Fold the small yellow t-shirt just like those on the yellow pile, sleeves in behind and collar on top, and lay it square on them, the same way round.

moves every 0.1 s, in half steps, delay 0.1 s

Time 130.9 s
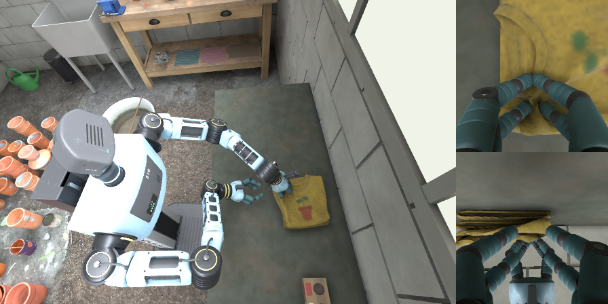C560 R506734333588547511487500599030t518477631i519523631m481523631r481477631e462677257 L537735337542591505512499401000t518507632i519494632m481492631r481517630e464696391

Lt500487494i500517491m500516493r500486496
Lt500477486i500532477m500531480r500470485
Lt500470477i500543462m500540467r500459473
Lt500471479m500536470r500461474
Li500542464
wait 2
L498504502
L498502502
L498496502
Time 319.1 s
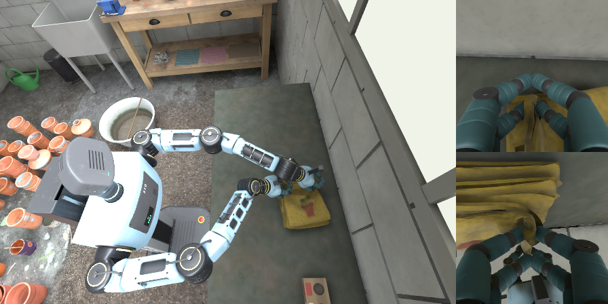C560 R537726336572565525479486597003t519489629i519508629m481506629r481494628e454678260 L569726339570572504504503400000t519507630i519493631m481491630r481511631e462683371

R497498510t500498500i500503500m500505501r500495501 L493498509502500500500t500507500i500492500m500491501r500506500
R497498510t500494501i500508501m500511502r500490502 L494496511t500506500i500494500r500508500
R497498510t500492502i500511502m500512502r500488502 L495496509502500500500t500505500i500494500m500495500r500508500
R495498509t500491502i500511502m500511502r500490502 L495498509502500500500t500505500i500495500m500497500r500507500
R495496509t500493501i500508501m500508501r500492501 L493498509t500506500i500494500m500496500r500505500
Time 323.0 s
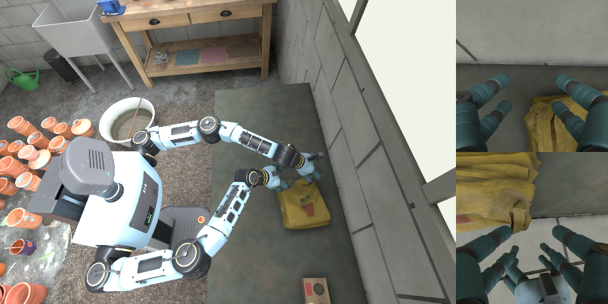C560 R535714337571565528476485596045t519470632i519531631m481531631r481469631e453672256 L568714346569572506503505400053t519535631i519466631m481466631r481534631e461676378

R488494395496484501500 L490508485504500501500t500504500r500505500
R488494391496484501500e486492393 L490510487504500501500t500505500i500495500m500494500r500506500
R488494391496484501500e479492398 L491512489504500499500t500505500i500495500m500495500r500505500
R488494391496484501500 L493514493504500499500r500504500
R488496393496484501500 L495518495
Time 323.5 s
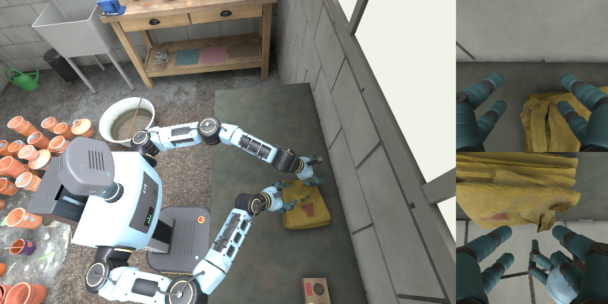C560 R533713315567566534465487593045t519470632i519531631m481531631r481469631e450670233 L566717344569572508504508400066t519541631i519459631m481459631r481541631e461677377

R490494392496484501500 L496520497502500500500
R490494392496484501500 L498526500
R490494394496484501500 L498530502
R490496406496486501500e464506439 L496532501
R491496420496488501500 L496528501
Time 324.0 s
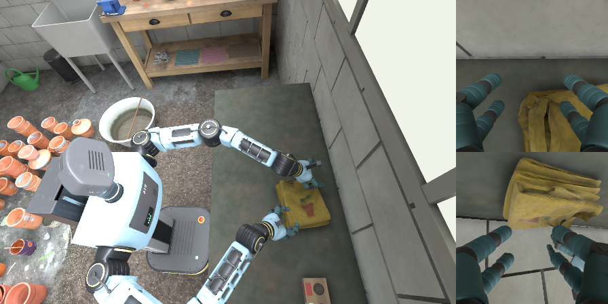C560 R531712292562568540454490588045t519470632i519531631m481531631r481469631e442672215 L566722343569572509504509400069t519543631i519458631m481458631r481542631e461680377

R494496443 L496522501
R495498461498494502500 L496514501
R497500479 L497506504
L497502506
L496502512
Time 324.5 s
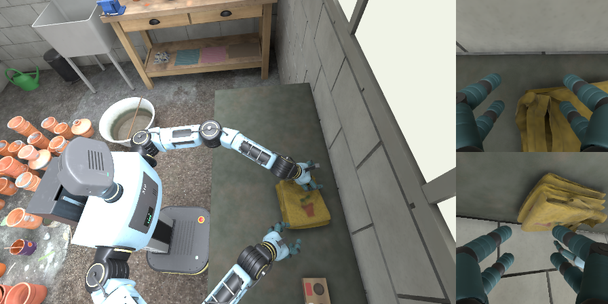C560 R530711282559569542450491586045t519470632i519531631m481531631r481469631e438673210 L566726343569572509503509400069t519543631i519458631m481458631r481542631e461681377

L494502517
R498498502 L493502523
L493500525
L493500525
L492500527
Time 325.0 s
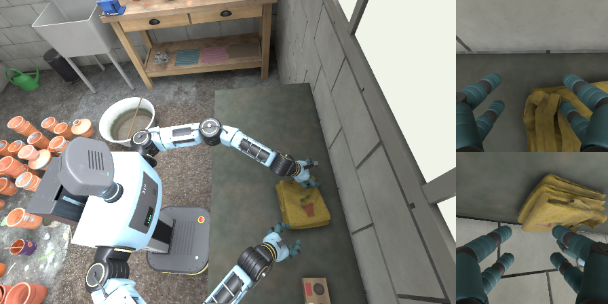C560 R530711282559569542450491586045t519470632i519531631m481531631r481469631e438673210 L566727347569571509504509400069t519543631i519458631m481458631r481542631e461682382

L492500527
L494498527
L495498526
L495498526
L493500525
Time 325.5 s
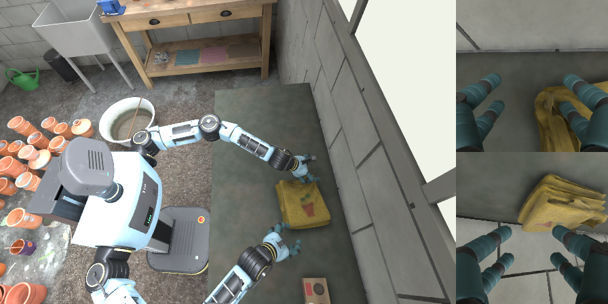C560 R530711282559569542450491586045t519470632i519531631m481531631r481469631e438673210 L565727353569572509503509400069t519543631i519458631m481458631r481543631e460682387

L492500527
Re502502502 L492500527e496496514
L495502526
L495500526
L495502526
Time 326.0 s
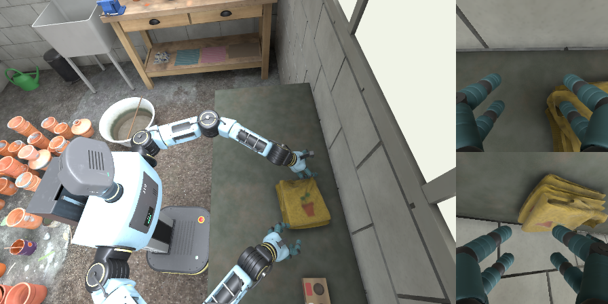C560 R530711282559569542450491586045t519470632i519531631m481531631r481469631e438673210 L564727358569572509504509400069t519543631i519458631m481458631r481543631e459681391

L493502525
L493502525
L493502525
L495502522
L496502518
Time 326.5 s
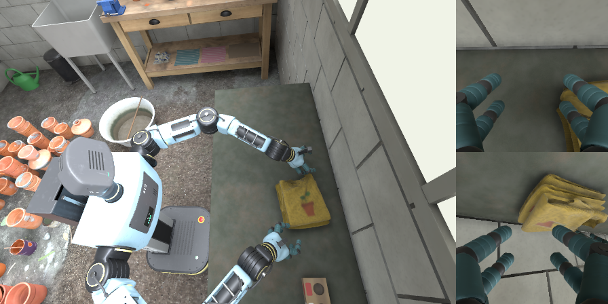C560 R530711282559569542450491586045t519470632i519531631m481531631r481469631e438673210 L563728364569572509503509400069t519543631i519458631m481458631r481543631e457681395

L496498512
L497488510
L497474510
L494462511
L494454513
